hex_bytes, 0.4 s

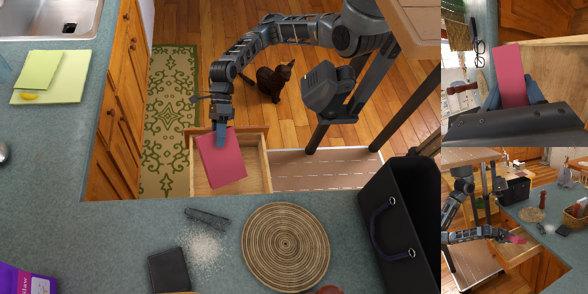R 16 831 527, -6 61 -79, -26 76 60, 43. Camera 1765, 3 85 52, 100 -3 0

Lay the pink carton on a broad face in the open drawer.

80083F82780780882CA3C
